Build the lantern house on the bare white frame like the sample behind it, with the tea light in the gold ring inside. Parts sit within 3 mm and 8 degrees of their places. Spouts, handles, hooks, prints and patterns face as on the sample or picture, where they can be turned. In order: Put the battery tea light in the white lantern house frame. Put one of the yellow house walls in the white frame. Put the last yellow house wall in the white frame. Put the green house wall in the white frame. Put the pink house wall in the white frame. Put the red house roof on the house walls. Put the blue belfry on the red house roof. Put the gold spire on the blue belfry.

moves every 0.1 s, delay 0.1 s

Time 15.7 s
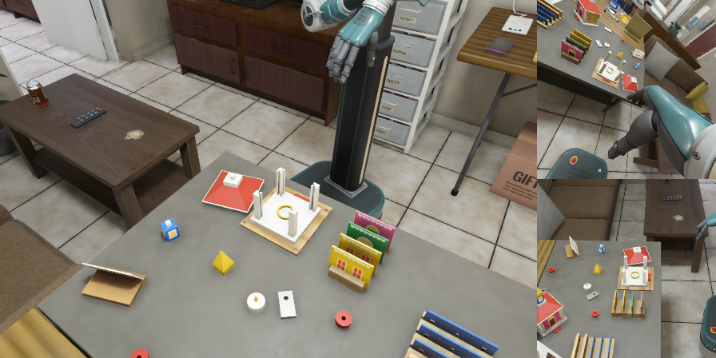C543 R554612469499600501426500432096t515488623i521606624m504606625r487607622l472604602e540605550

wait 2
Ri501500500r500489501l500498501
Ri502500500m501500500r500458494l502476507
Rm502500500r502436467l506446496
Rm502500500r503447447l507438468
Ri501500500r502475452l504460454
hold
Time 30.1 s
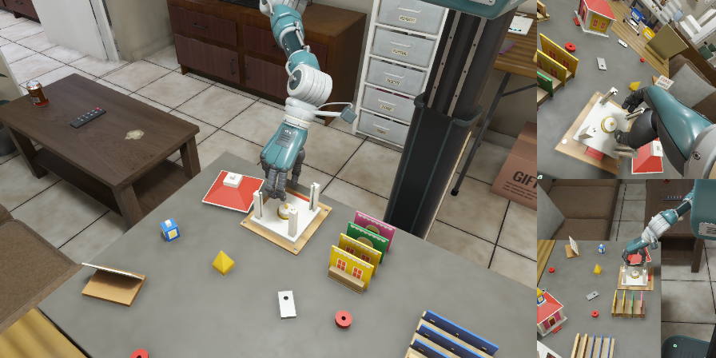C543 R509644401501600500443500418044t515517624i524576625m506577625r490540564l478540557e510579502

R502493499r500500502l500500502
hold
Rl500500501
R501500500l501500501
R501499500t500503500i500498500m500498500l501499501
R503496498t500508500i500492500m500492500
R506493493t500512500i500488500m500489500
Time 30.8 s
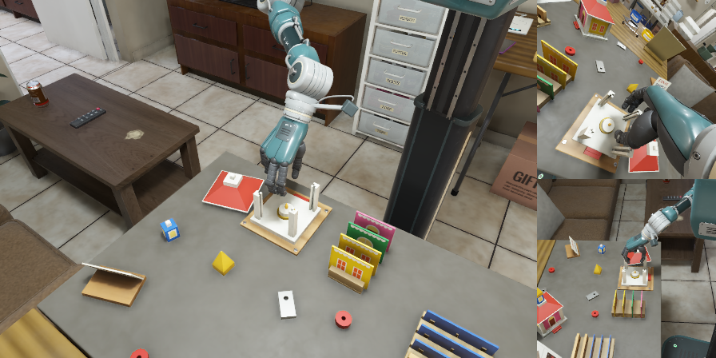C543 R510642401501600500443501418042t515518624i524575625m506576625r490540566l479539559e509579501

R513492483t500511500i500489500m500489500
R519492474t500502500i500499500m500499500
R524494466t500508498i499497499m500497499r500500498l500500498
R527498461t500502500i500498500m500497500r500500499l501500500
R529499459500500501500t500504499i500497500m500497500l501500500e515526458
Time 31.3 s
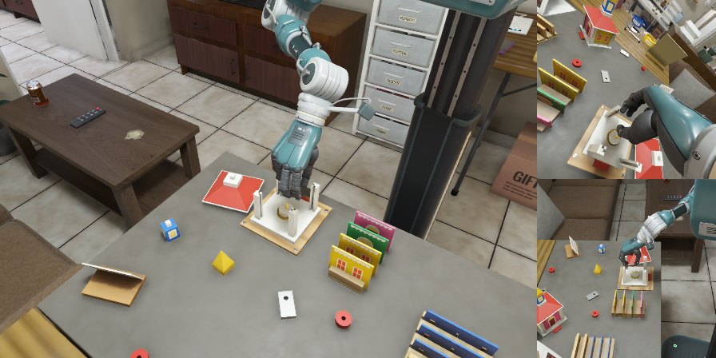C543 R518638388501600500443501418020t515531624i524565625m506566625r490540565l479539559e515591487

R529501460t501507498i499495499m500496499r500501498l500501498e515522457
R529503460t500499500i500501500m500501500r500500501l500500501
R529505460t500504499i500498499m500498499r500500499l499500500
R527510463t499496502i501501501m500500501r500500502l500500502
R524516467t500501500i500499500m500499500r500500501
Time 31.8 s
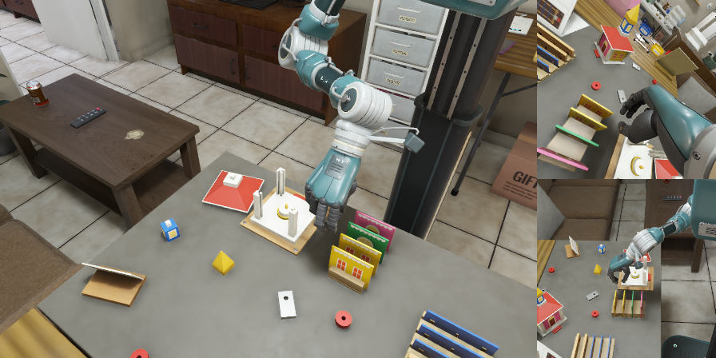C543 R534640366500600500443500418012t516535623i524562624m506562624r490540565l478539559e525601464

R516522479t500507498i499497499m500496499r500500498l501500498
R507524492499499500500t500498501i500500501m500500501r500500501l501500500e505501495
R502520500i500501501e500500501
R501514501r500500502e501500501
R501508500l500500501
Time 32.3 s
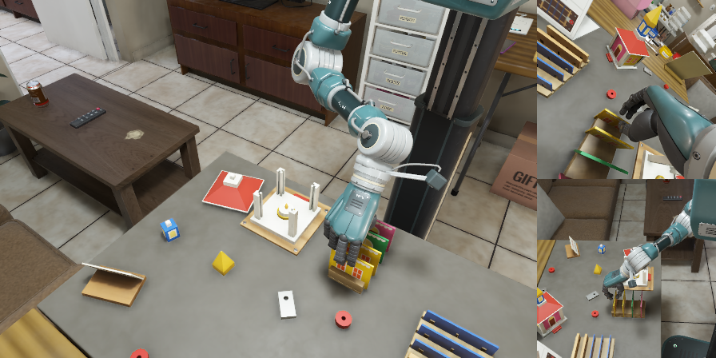C543 R539651358500600500444500417014t515533624i524562626m506562625r490540566l479539559e529603459

hold
hold
hold
Rt500508500i498497500m499495500
hold
Rt501509499i498497500m499495499
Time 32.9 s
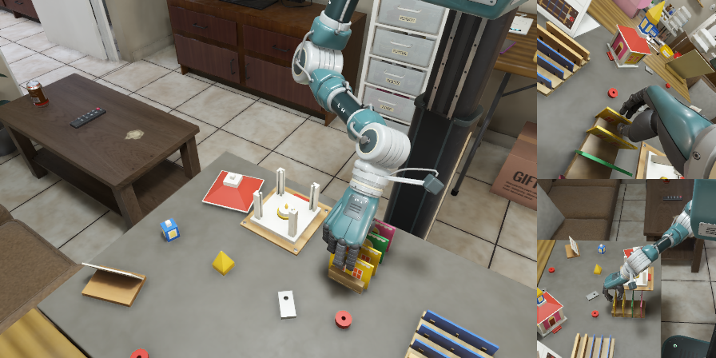C543 R539653358500600500444500417011t515535625i522561626m505560626r490540567l479539560e529603459

Ri499497500m499494498
Ri500496499
Rt500502499i500495499m499494498
Rt500504498i500495499m500494497
Rt500505498i499496499m500493496
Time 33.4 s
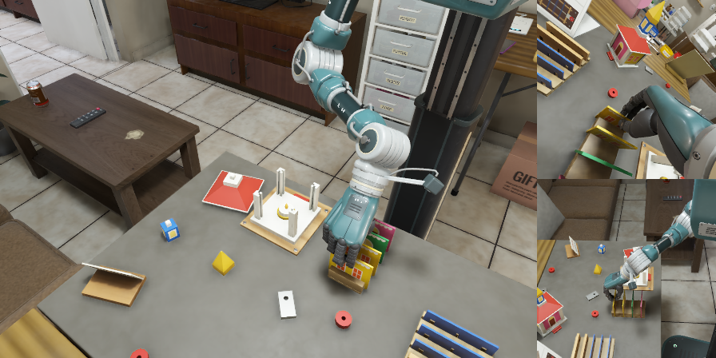C543 R539653358500600500444500417001t516539624i521555625m504554625r490540567l479539560e529603459

Rt500508497i499495498m501493496
Rt500510497i499494498
Rt500512497
hold
R501498500
R501493500
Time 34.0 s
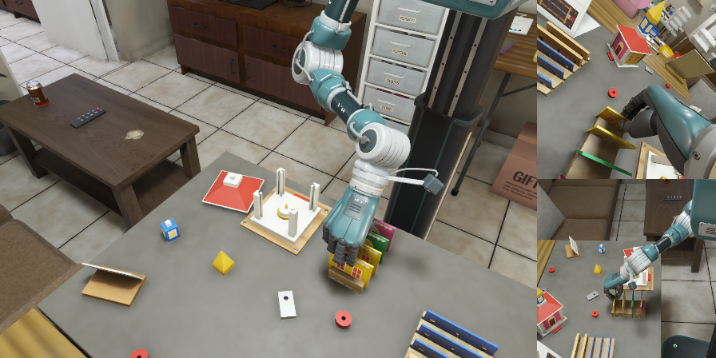C543 R539653358500600500444500417000t515539625i520554625m504553624r490540567l479539560e529603459

R501486500500501501500
R500474501500502501500
R499464503500505500500
R496465507500511500500e501501497
R493472511500516500500t499504498i501497499m500499500
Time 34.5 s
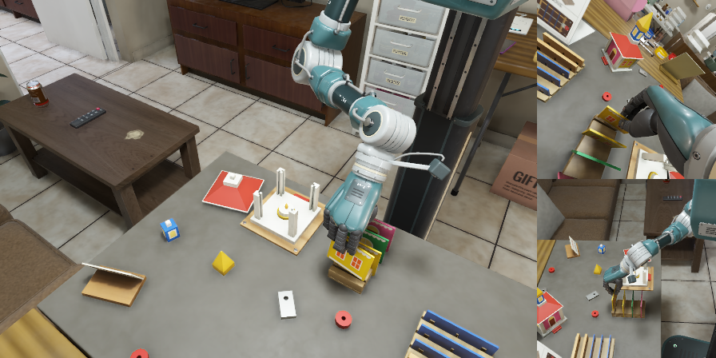C543 R538640359500600499439500421000t515539625i520554625m504553624r490540567l479539560e529603458

R490477513500518500500t499505497i501496498m500498499
R489482515500518500500i501495498m500497499
R487485517500518500500t499508496i500495498m500495498
R486488519500519500500t500511496i499493497m500494498
R485490519500519500500t500513496m500494497
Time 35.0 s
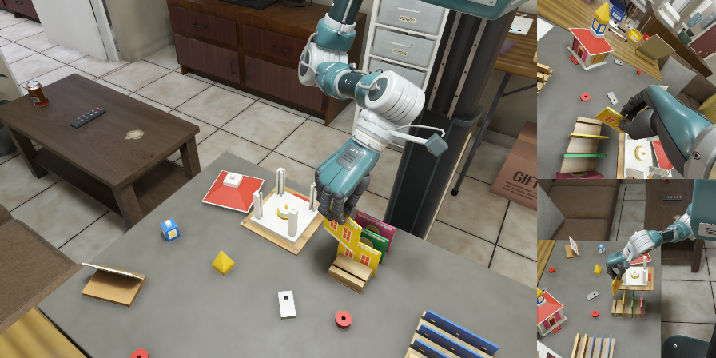C543 R531629367500600499416500445000t515538624i522553624m504553624r490540567l479539560e534604460

R485492520500519500500e504501505
R484493520500519500500
R484494520500518500500t499504500i499499500m501500500
R485495520500518500500t499507499i499498500m501500499
R485496521500518500500t499508499
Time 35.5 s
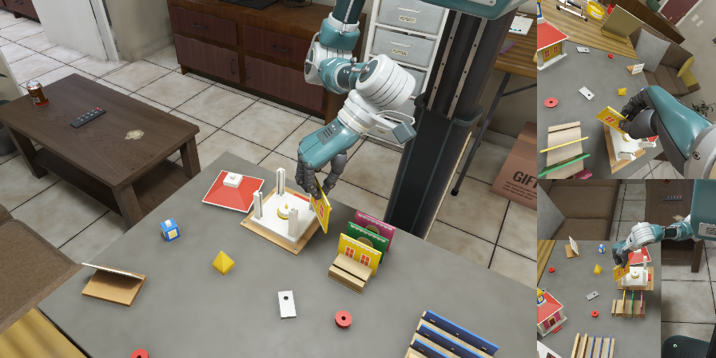C543 R522625378500600498402500478000t515538625i521554625m504553624r490540567l479539560e538605463

R484497521500519500500t500511497i499494498m501498498
R484497520500519500500t501513495m501496497
R484498520501518500500t500510496m500494497e503500503
R484499521500518500500e505500503
R484499521500519500500e517503501
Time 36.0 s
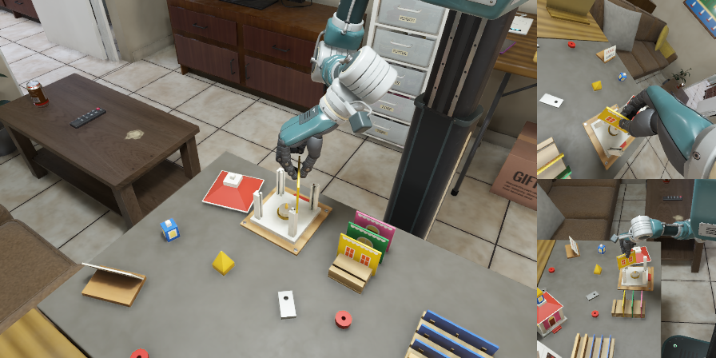C543 R513624390500600497401501513000t514540624i520554625m505554624r490540567l479539560e541605466

R485499521500519500500e527504497
R485499520500519501500e528503494
R484501521500518501500e524502494
R483505522501515500500e514501500
R484507521501511500500
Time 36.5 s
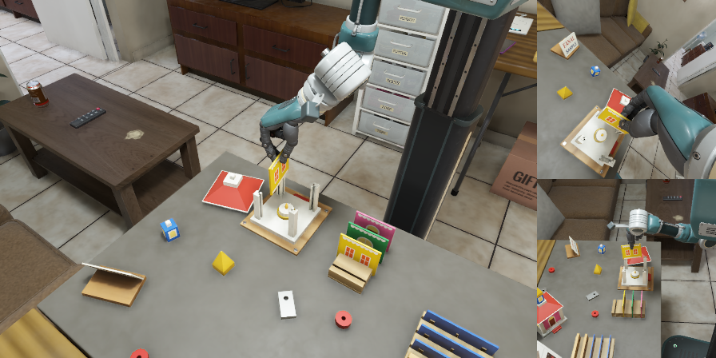C543 R504624402500600496411501546000t514540625i520554625m504554624r490540567l479539560e553607464

R489508514500506500500
R496507506
R501505501
hold
hold
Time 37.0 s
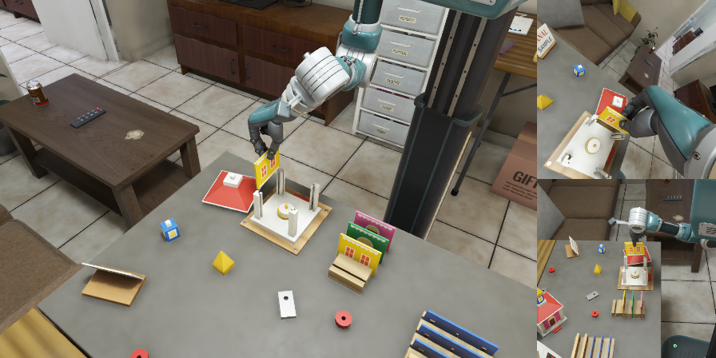C543 R499628407500600497415502553000t514540625i520554625m504554624r490540567l479539560e554607467

R501500500
hold
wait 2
R502500500499500502500
R505500502496500503500
R507501503495500504500
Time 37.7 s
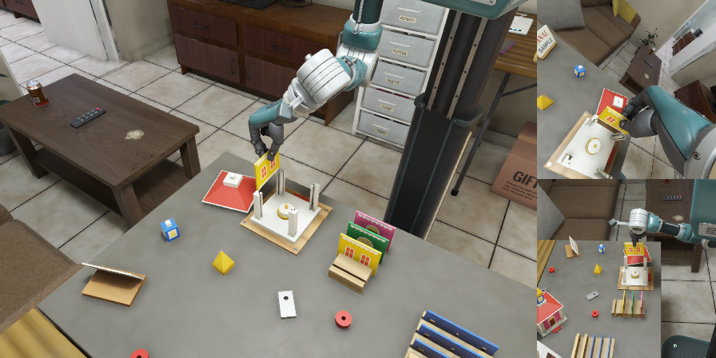C543 R500628407498600494415501553000t514540625i520554625m504554624r490540567l479539560e555607468

R505502502496500503500
R502503500
R501504499
R501504499
R501504499
